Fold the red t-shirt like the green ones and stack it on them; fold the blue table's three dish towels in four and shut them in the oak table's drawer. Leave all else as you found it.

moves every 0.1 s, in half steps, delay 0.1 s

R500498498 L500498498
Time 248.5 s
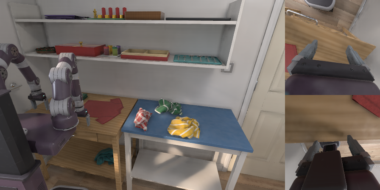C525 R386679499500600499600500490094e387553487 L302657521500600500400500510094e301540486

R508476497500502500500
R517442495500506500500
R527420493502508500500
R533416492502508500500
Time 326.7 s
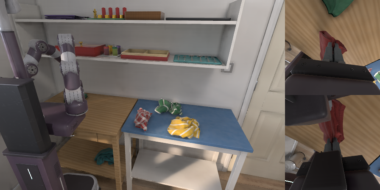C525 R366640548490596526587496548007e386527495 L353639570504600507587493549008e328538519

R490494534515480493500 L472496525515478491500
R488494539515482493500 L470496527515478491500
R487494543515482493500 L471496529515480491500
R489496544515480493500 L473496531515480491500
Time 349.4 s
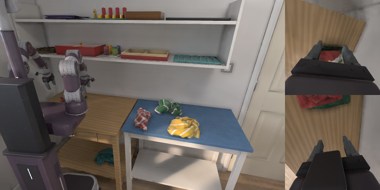C525 R375641579494595530521472593065e390551503 L286641599495595530521471593066e296541529

R450518519494500501500
R450516519494500501487
R452516516494498501500
R452516516496498503486
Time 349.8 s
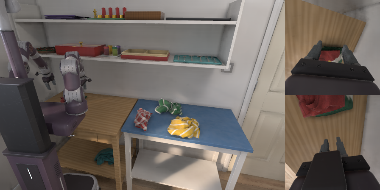C525 R365645583494596526521476595026e385555509 L286641599495595531521471593066e296541529

R452516516496500503500
R450516517496500501487
R452516518494500501500
R456514516494500503500
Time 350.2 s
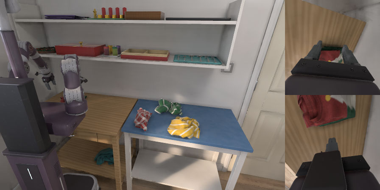C525 R354649587493597522521480596000e379561516 L286641598495595531521471593066e296541529

R473508509
hold
hold
hold
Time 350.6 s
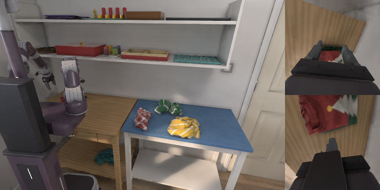C525 R348651590493598519521483596000e376565520 L286641599495595531521471593066e296541529

R517500479500494498500 L498510498504492497493
R531502458499488496500 L494524501505482495485
R538502447497484496500 L492528499507480493500
R539504445497484496500 L491526497507480493493
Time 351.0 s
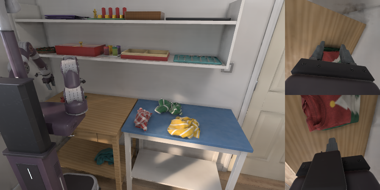C525 R350651587493598519518483597000e378563517 L285643599495595532517470594051e296543530

R540504447497486494500 L493528497507478495500
R540504447497486494500 L494528499507478495493
R538504447497486494500 L494528499507480495500
R538504449497486494500 L492528499507480495493
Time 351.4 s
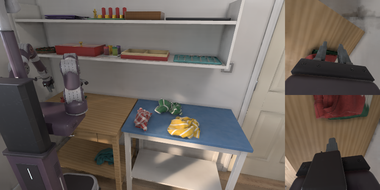C525 R359652574494598516505484599000e382557510 L283650599494593536498464593037e294546532

R538504449495484495500 L492528499509480494500
R536502451495486495500 L494524499507480495500
R523500468497492496500 L495514497503488495500
hold
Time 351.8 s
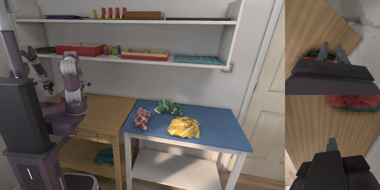C525 R367653564495599514494486599000e386553503 L281657599493592539482460590030e293549535

hold
hold
hold
B500500499
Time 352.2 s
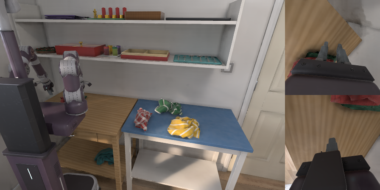C525 R368653563496599513493487599000e386552503 L281657599493592540480460589030e293550535

B499502492
B499505479
B498509464
B497513450
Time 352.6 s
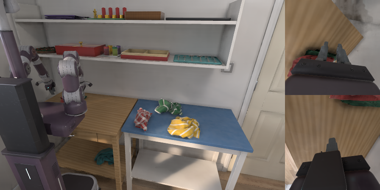C525 R371653561497599513497487599000e387552501 L286657602495591540484460590030e294549537

B497516440
B497517432
B496518428
R501500497 B496518428
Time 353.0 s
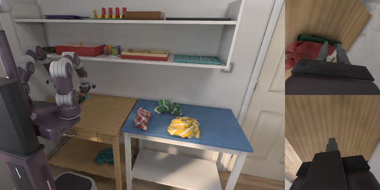C525 R383653555499599514515487598000e388552494 L307657610502592540501460592030e303549545

B497517432
B497515441
B497513450
B498509463
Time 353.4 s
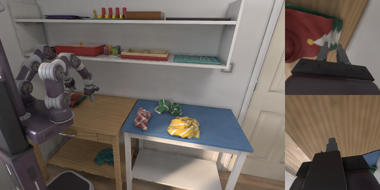C525 R395653546502599514534487593000e388553485 L331657615510592539519460590030e315550552

B499506478
hold
hold
hold
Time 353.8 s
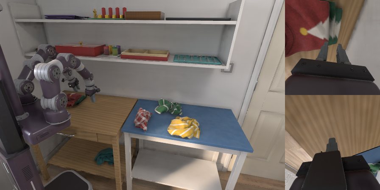C525 R398653544502599513539487591000e387553482 L338657616512592538524460588030e319550554

L486508515494496502500
L474518532485492504500
L471524537481492504500
L474522532484492505497
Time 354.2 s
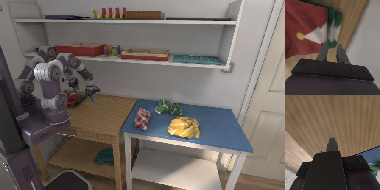C525 R398653543502599514539487591000e387553482 L335660621509594532521467592030e318553557

L502498499500500500500
hold
hold
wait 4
Re499504496 L499496498e499502496
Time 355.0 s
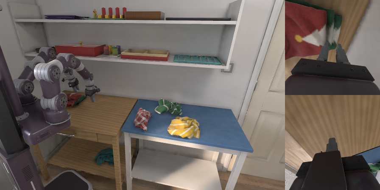C525 R398653543502599514539487591000e387553482 L334661621509595531521468593027e317555559

Re500508493 Le497504492
R500496497e498510491 L500496497e497508490
Re497514490 Le497510490
R499496496e498518487 Le498514487
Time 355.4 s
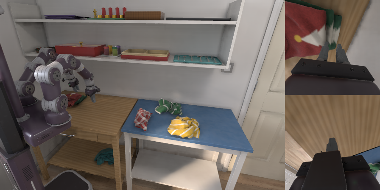C525 R398653544502599514539487591000e387554481 L334661621509595531521468592027e317556557

Re499520488 Le496516485
Re498524487 Le496520485
Re498524487 L500496500e496520485
Re499524488 Le496522485
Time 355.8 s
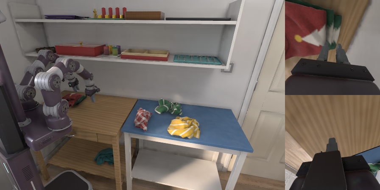C525 R398653544503599514539486591000e386558478 L334660621509595531521468592027e316559554

Re499526488 Le496522485
Re499526488 Le496522485
R500498497e498522491 Le498520487
R500500497e500518493 Le498518491
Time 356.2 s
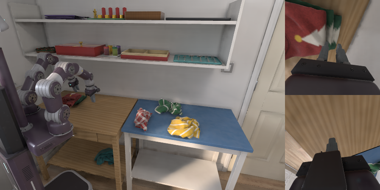C525 R398653544503599514539486591000e386564475 L334660621509595531521468592027e315564551

Re499516496 Le500514493
R500500497e500512497 L500500497e499512496
hold
hold
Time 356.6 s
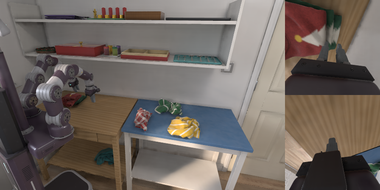C525 R398653543502599513539487591000e386567473 L334661621509595531521468592027e315567549

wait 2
L499498498
hold
L497500502503498500500
L492502509509498498500
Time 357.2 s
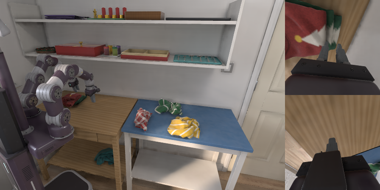C525 R398653543502599513539487591000e386567473 L334661621509595531521468592027e315567549

L488506514510496497500
L486508515513494498500
L488510514513494498500
L491512512513496498500
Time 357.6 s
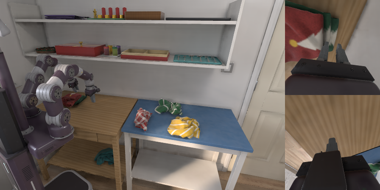C525 R398653543502599513539487591000e386567473 L332662624509592537518462591027e314567549

L495514506509496498500
L496514505497498500500
L498514504487500502500
L497518502484500505500
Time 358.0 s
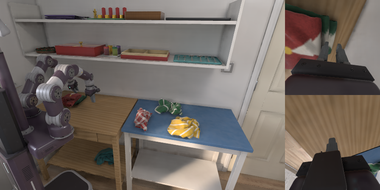C525 R398653543502599514539487591000e386567473 L330666627509591542515458589027e313569551

L497522500484500505500
L497522500484500505500
L499518498487500502500
hold
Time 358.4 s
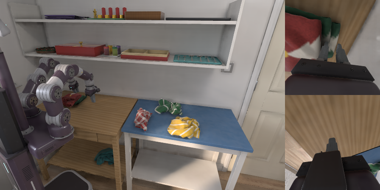C525 R398653543503599514539487591000e386567473 L330670627506595529516470594027e314575556

hold
hold
hold
L498502494496500501500
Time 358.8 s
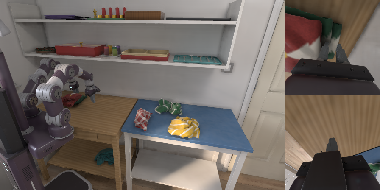C525 R398653543502599513539487591000e386567473 L330672627506596527516473595027e314576557

L498506491490500503503
L497510490488500504500
L499514488488500504500
L498516491490500503500
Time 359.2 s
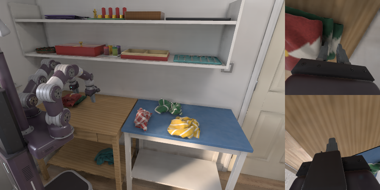C525 R398653543502599514539487591000e386567473 L329672626504598521517478596030e315578558

L498518494488498501500
L499522496490498503500
L499528496490500503500
L499534496491500502500
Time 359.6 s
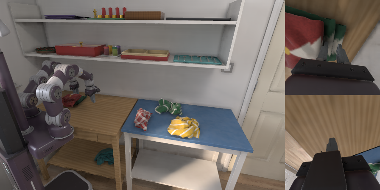C525 R398653543502599514539487591000e386567473 L329673625503599513517487598030e315582560

L499538496492500503500
hold
L499536496498500501500
L499534496
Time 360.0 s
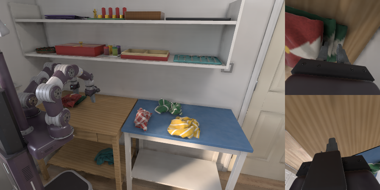C525 R398653543502599514539486591000e386567473 L329674625501600507517493598029e316586563

hold
hold
L498534494500500500496
L498534491500500500491
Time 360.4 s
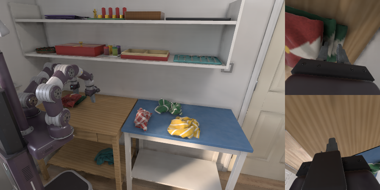C525 R398653543502599514539486591000e386567473 L329674625501600507517493598028e316586563

L498534494
L499532496503500500495
L498534494
L499532496500500500495
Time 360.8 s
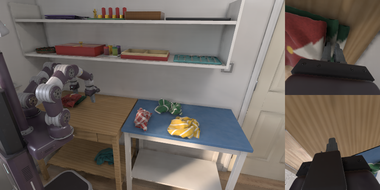C525 R398653543502599514539486591000e386567473 L329675624501600506517493598015e316585562

L498532494500500500500
L499532498502500499497
hold
L500532500501500502495
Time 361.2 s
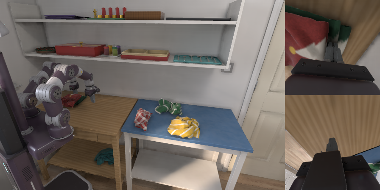C525 R398653543502599514539486591000e386567473 L329675622502600507517493598005e315584562

hold
hold
hold
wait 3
L500532503502500499500
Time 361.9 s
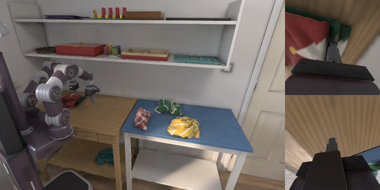C525 R398653543502599514539486591000e386567473 L329675622501600507517493598000e316584561

L500526503508500497500
L501520504513500498500
L501516504518500497500
L502510506519500496500
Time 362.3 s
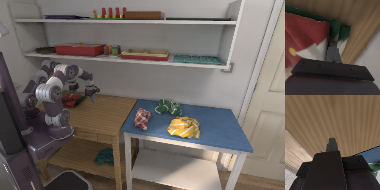C525 R398653543502599514539486591000e386567473 L329675622503599512517488598000e315581560

L502506506519500496500
L502502506518500497500
L500502503510500497500
hold
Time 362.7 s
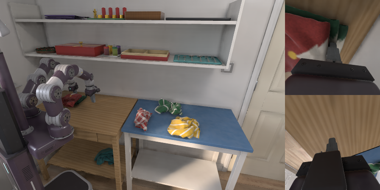C525 R398653543502599514539487591000e386567473 L329674623505596526516473595000e314576556

L500504500
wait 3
L502506506
L504506509
L506506511
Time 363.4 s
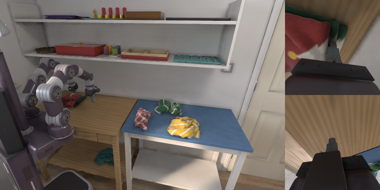C525 R398653543502599514539487591000e386567473 L329674623505596526516473595000e314575556

L505506514
L504506512
L506506511
L506504511
